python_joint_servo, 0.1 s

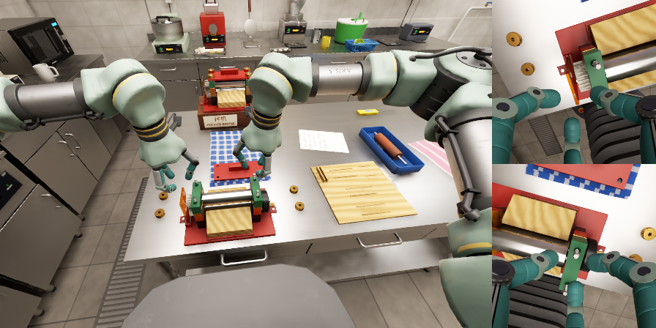R joints 105 29 -98 109 -110 95 -24, 475 -81 191, 10 9 -99, -26 -96 -12, 32, tips 0 -27 147, 19 13 145, -19 12 145. L joints 103 35 -94 113 -114 104 -32, 453 125 191, 5 -4 -100, 23 -97 5, 33, tips 0 27 146, 19 -13 145, -19 -13 145. Torso joints 383. Base. Head -7 45. Camera 107 -10 570, 70 -9 -70, -12 -99 0
right.servo_j([1.841, 0.510, -1.706, 1.901, -1.926, 1.653, -0.419])
right.gripper.move(0.032)
right.move_thumb(0.000, -0.027, 0.147)
right.move_index(0.019, 0.013, 0.145)
right.move_middle(-0.019, 0.012, 0.145)
left.servo_j([1.803, 0.609, -1.643, 1.972, -1.981, 1.811, -0.550])
left.gripper.move(0.033)
left.move_thumb(0.000, 0.027, 0.146)
left.move_index(0.019, -0.013, 0.145)
left.move_middle(-0.019, -0.013, 0.145)
torso.move(0.383)
base.move(0.000, 0.000, 0.000)
head.move(-0.121, 0.779)

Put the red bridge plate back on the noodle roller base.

right.servo_j([1.828, 0.469, -1.704, 1.806, -1.954, 1.673, -0.259])
right.gripper.move(0.035)
right.move_index(0.022, 0.013, 0.147)
right.move_middle(-0.021, 0.013, 0.146)
left.servo_j([1.797, 0.671, -1.638, 1.965, -1.997, 1.835, -0.410])
left.gripper.move(0.037)
left.move_index(0.023, -0.014, 0.146)
left.move_middle(-0.023, -0.013, 0.146)
